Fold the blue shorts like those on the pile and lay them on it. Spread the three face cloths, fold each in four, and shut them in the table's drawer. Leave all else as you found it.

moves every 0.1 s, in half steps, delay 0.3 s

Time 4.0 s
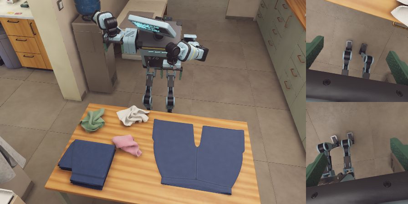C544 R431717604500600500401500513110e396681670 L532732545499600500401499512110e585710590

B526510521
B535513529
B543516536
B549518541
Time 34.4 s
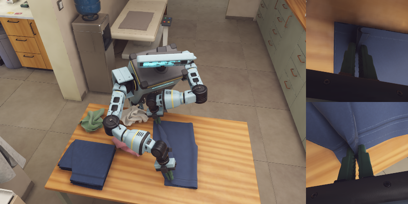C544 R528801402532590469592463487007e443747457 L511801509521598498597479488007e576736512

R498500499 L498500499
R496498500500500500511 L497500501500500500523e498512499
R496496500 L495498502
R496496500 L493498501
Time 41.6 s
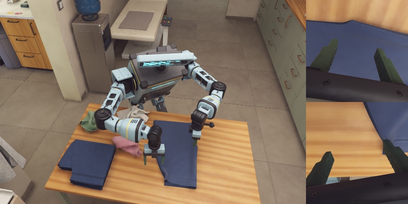C544 R503788419497597477600504504086e433735459 L567785458500600501484501401064e607738523

R507492535506472505496e499486502
R505492534506472505500
R507490535505472503500
R506498537506472505500
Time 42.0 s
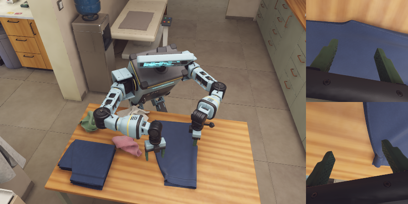C544 R505785427499598481596506526082e432733459 L567785458500600501484501401064e607738523

R505496534506472505496
R504498536507472504500
R504500536505472503500
R504500536505470503500
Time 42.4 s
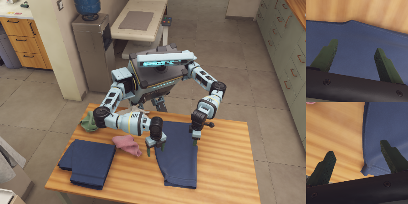C544 R506784435498599486587509549074e432732459 L567785458500600501484501401064e606738523

R506500537505470503497
R506500537504472500500
R506500537504472500500
R504502536504472500500
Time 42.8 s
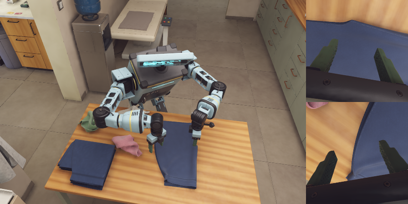C544 R507783443499599490573508568071e431732459 L567785458500600501484501401064e606738523

R504502536504470500497
R504502536505470503500
R506502537505472503500
R506502537504472500500e503496499
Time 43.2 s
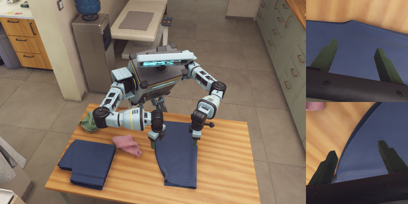C544 R508784451500600493557506582068e431733459 L567785458500600501484501401064e606737523

R504502536504472500497
R504502536504472502500
R506502537504472502500
R502504530504478500500
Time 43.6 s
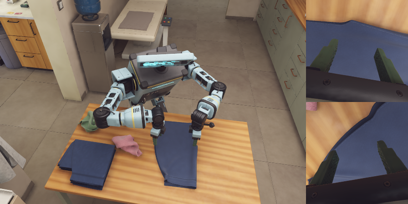C544 R509784459501600496537503593065e432733459 L567785458500600501484501401064e607738523

R501502521504484500500
R502502510
hold
R500500500500498500500
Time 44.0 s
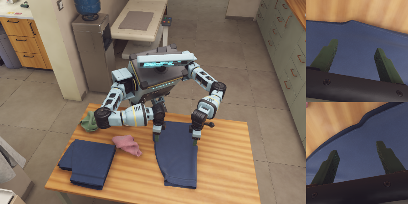C544 R510785467500600499519501598065e433733459 L567785458500600501484501401064e607738523

hold
hold
R503508499 L497508501500500500503
R503516499500502500506 L496516500500500500507
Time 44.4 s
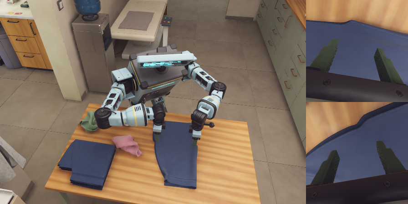C544 R510785467500600500516500599065e434733459 L567785458500600501484501401064e607738523

R504526497 L495526502
R504534497500500500505 L495534502500500500505
R504538497 L495538502
R504538497500500500503 L496538500500500500503
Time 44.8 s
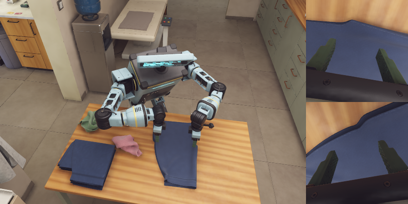C544 R511787467500600500516500599071e434734458 L566787458500600501484501401071e606739522

R503538499 L497538501
R501538498e500510500 L497538501
R500538500 L500536500
R500536500 L500536500
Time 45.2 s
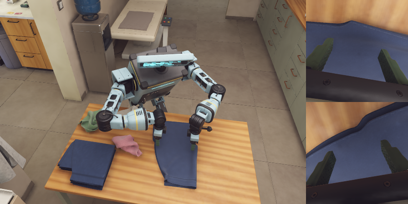C544 R511796467500600500516500599079e435738458 L565796458500600501484501401079e606743522

R500530500 L500532500
R500520500 L500520500
R500510500 L500510500
hold
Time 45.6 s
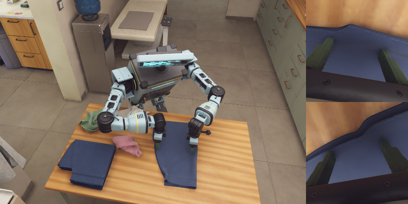C544 R511804467500600500516500599079e435741458 L565804459500600501484501401079e606747523

hold
R500504500500500500495 L500504500500500500495
R500504500500500500490 L500504500500500500490
R500504500 L500504500
R500504500500500500497 L500504500500500500497
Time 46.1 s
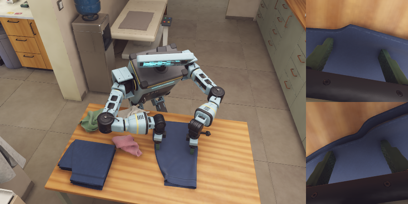C544 R511805467500600500516500599079e435743458 L565806459500600501484501401079e606748523

hold
hold
R500504500500500500496 L500502500500500500496
hold
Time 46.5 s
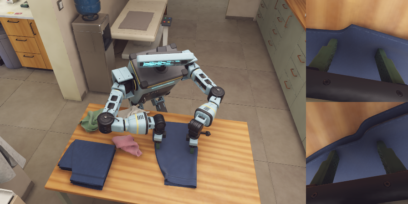C544 R511806467500600500516500599067e435743458 L564806459500600500484500401067e606749523

hold
R498504499499500502494 L502504501500500500494
hold
hold
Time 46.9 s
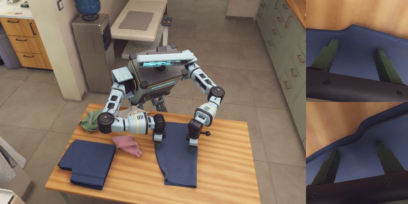C544 R512806467501600500516500599063e435743458 L564806459500600500484500401063e606749523

R500504500502500501494 L500502500503500499494
hold
R499504497500500500500 L501504498500500500500
hold
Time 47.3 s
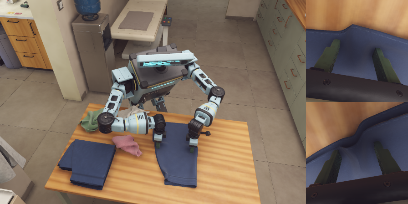C544 R511806467500600499516501599057e435743458 L564806459500600500484500401057e606749523

R500504500500500500494 L500502500500500500495
hold
hold
hold
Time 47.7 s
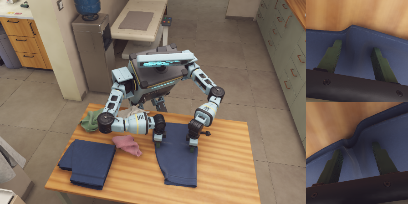C544 R511806467500600500516500599051e435743458 L565806459500600500484500401052e606749523

R500504500500500500495 L500504500500500500494
hold
R498504499500500500497
hold
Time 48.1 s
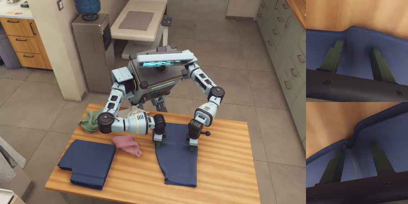C544 R512806467500600500516500599041e435743458 L564806459500600500484500401041e606749523

R498504499500500500496 L502502501500500500494
hold
R500504500
L500504500
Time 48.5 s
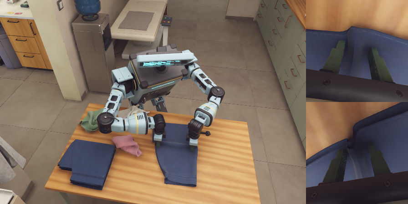C544 R511806467501600500516500599035e435743458 L564806459500600500484500401036e606749523

R498504499501500503494 L500504500503500499494
hold
L500504500500500500500
hold
R500504500500500500494 L502504501500500500494
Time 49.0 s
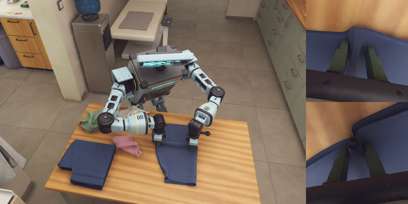C544 R511806467501600500517500599029e435743458 L564806459500600500484500401030e606749523

hold
hold
hold
R498504499500500500494 L501504498500500500494
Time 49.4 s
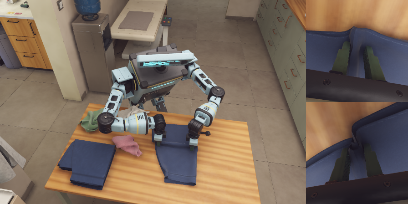C544 R512805467500600500516500599024e435743458 L564806459500600500484500401024e606749523

hold
hold
hold
R498506499499500502494 L500504500503500499494
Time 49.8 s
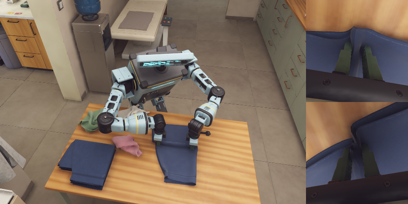C544 R511805467501600500516500599018e435743458 L565806459500600500484500401019e606749523

hold
L501504498500500500500
hold
R500506500502500501493 L500504500500500500493
R498506499502500501493 L500504500500500500493
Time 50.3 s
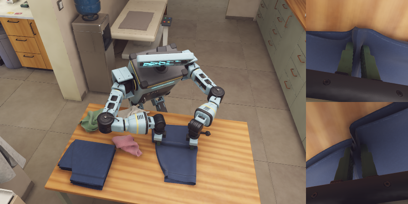C544 R511805467500600500516500599014e435743458 L564806459500600501484501401014e606749523

R499506497499500502495 L501506498500500500495
R499506497499500502495 L501506498500502500495
hold
R498506499
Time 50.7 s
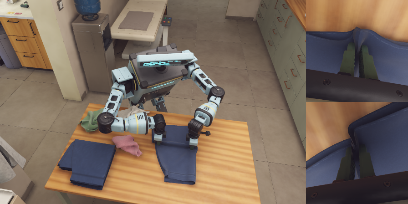C544 R512805467501600500516500599009e435743458 L564806459500600500484500401009e606749523

hold
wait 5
R498496499 L502494501
R498484499 L500484500
R500468500 L500468500
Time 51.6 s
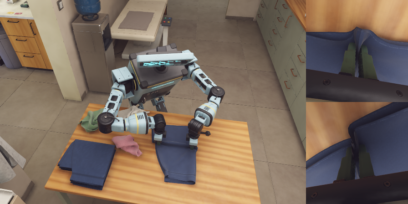C544 R512805467500600500516500599008e435743458 L564806459500600500483500401007e606749523

R501456503 L500456500
R501452503 L500452500
R500452500 L500452500
R500452500 L500452500
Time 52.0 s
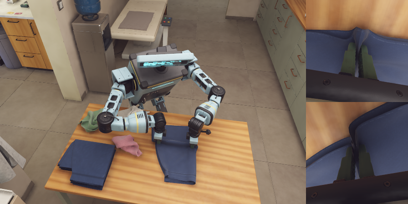C544 R512800467500600500516500599008e435741458 L564801458500600500483500401007e606747523

R500452500e497474501 L500452500500498500500
R500452500e499470502 L499454502
R500452500e499474502 L499452502
R500452500497498501500e502476501 L500450500
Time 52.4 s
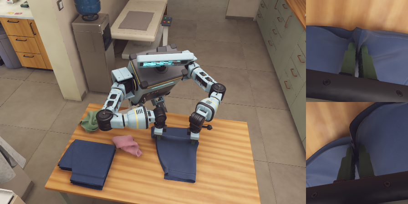C544 R512791467500600500516500599008e435737458 L565791458500600500483500401007e606741523

R500454500496498500500e503474504 L501452498497500501500
R499452497495500502500 L499454497495498502500
R499452497495500502500 L500452500493498501500
R499452497493498501500 L500452500493498501500
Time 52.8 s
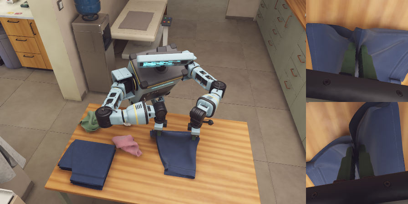C544 R512781467500600499516501599008e435731458 L564781458500600500484500401007e606736522

R499452497493498501500 L500452500493498501500
R499452497493498501500 L498454499493500501500
R500452496493498501500 L501452498493500501500
R500454496493500501500 L500452500493498501500
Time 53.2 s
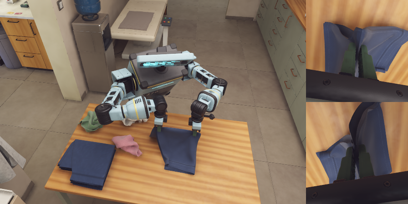C544 R512769466499600494514506599008e436725459 L564769458499600494486494401007e607731523

R500454496493500501500 L500454500493498501500
R499462497495498502500 L500464500
R499474497496498503500 L500474500497498501500
R499486497497500501500 L498486499
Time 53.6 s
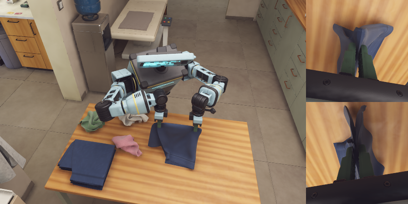C544 R512758465499599489514512598008e437720460 L564758458499599489487489402007e607725524

hold
L500498500
hold
hold
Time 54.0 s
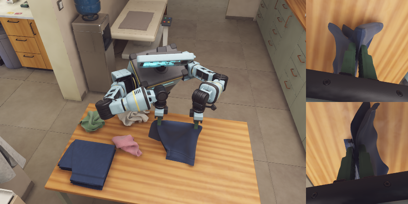C544 R512753465498599486513514598008e438717461 L564754458498599487488487402007e607723525

hold
hold
hold
hold
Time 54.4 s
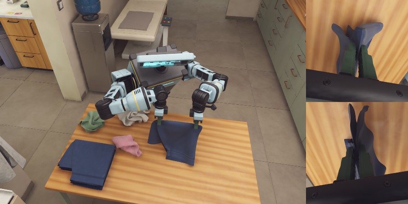C544 R511753465498599486513514598008e438717461 L564754458498599487488487402007e607722525

hold
L500500500
hold
hold
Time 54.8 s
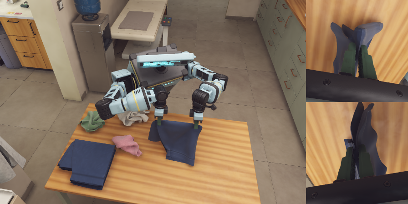C544 R511753465498599486513514598008e438717461 L564754458498599487488487402007e607722525

hold
hold
hold
hold
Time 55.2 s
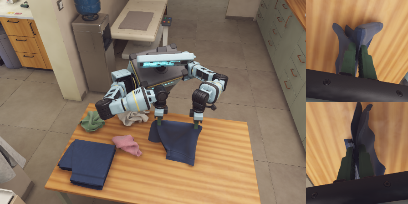C544 R511753465498599486513514598008e438717461 L564754458498599487488487402007e607722525

hold
hold
hold
hold
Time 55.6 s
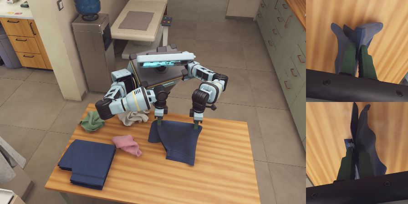C544 R511753465498599486513514598008e438717461 L564754458498599487488487402007e607723525

hold
hold
hold
hold
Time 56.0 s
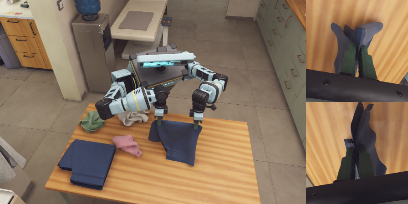C544 R511753465498599486513514598008e438717461 L564754458498599487488487402007e607723525

hold
hold
hold
hold
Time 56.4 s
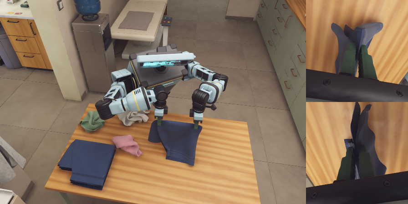C544 R511753465498599486513514598008e438717461 L564754458498599487488487402007e607723525

hold
hold
hold
hold
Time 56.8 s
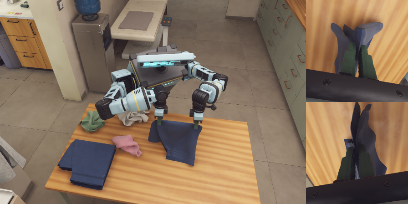C544 R511753465498599486513514598008e438717461 L564754458498599487488487402007e607722525

R500498500e496492503 L500498500497500501500
R498490495496498500500e495482506 L498490499496498500500
R496480487491494500500e491478509 L497480496493496501500
R493468478488492501500e489470512 L494466495487492500500
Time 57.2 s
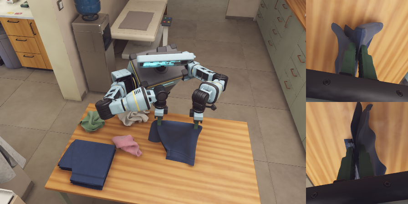C544 R512754465498599486513514598008e438717461 L564754458498599487488487402007e607723525

R492458471485490499500e488470514 L493458492485488499500
R493454469482488500500 L491454491483488498500
R491456469482488500500 L491456491482488500500
R491454469482488500500 L491452491482488500500
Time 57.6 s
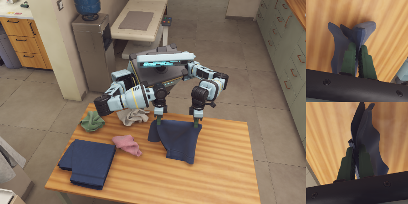C544 R511750462498598481509519598008e437712463 L564750457499598481491481402007e607721526

R491454469482488500500 L493454492482488500500
R491452469482488500500 L490454493482488500500
R492454471482488500500 L493454492484488501500
R492454471482488500500 L493454492484488501500
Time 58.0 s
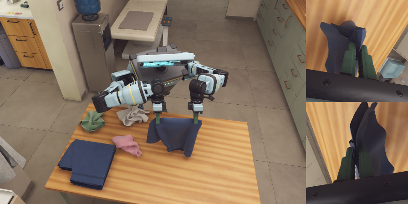C544 R509738454502594467499533594008e434708465 L562738455502594467501467406007e606715527

R493454469482488500500 L493456492482488500500
R494464477487490500500 L492464494485490499500
R495474484491494500500 L495474497491494500500
R498486490 L499486497496496500500
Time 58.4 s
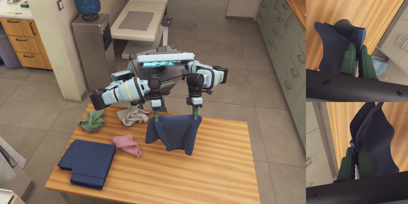C544 R507728447506589455491545589008e432705467 L560728453505590456510456411007e605710528

R499496497497500501500 L501494498
R500500500
hold
L499500502
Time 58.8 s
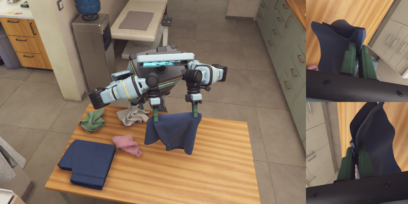C544 R506723444507587451487550586008e431704468 L559724452508587451513450414007e604707529

hold
B500498494
B499493482
B498488469
